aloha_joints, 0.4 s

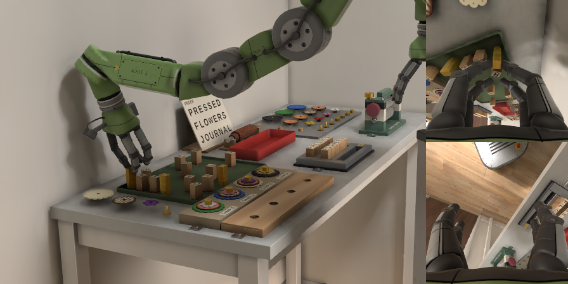R joints -10 -62 96 84 105 165 44, 341 -153 176, 0 0 -100, 34 94 0, 126, tips 18 -74 147, 18 74 147, -18 74 147, -18 -74 147. L joints 53 33 17 48 71 -140 -155, 445 554 62, 11 -32 -94, 94 34 0, 12, tips 18 13 147, 18 -15 147, -18 -13 147, -18 14 147. Torso joints 726. Base. Camera -1139 847 497, 93 -28 -24, -30 -95 -3
[0.917, 0.569, 0.304, 0.845, 1.244, -2.436, -2.705, 0.09, 0.018, 0.013, 0.147, 0.018, -0.015, 0.147, -0.018, -0.013, 0.147, -0.018, 0.014, 0.147, -0.166, -1.076, 1.676, 1.467, 1.828, 2.879, 0.776, 1.00, 0.018, -0.074, 0.147, 0.018, 0.074, 0.147, -0.018, 0.074, 0.147, -0.018, -0.074, 0.147, 0.726, 0.000, 0.000, 0.000]

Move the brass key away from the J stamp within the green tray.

[0.917, 0.573, 0.298, 0.843, 1.238, -2.430, -2.711, 0.08, 0.018, 0.012, 0.147, 0.018, -0.014, 0.147, -0.018, -0.006, 0.147, -0.018, 0.005, 0.147, -0.167, -1.075, 1.677, 1.466, 1.828, 2.879, 0.776, 1.00, 0.018, -0.074, 0.147, 0.018, 0.074, 0.147, -0.018, 0.074, 0.147, -0.018, -0.074, 0.147, 0.726, 0.000, 0.000, 0.000]
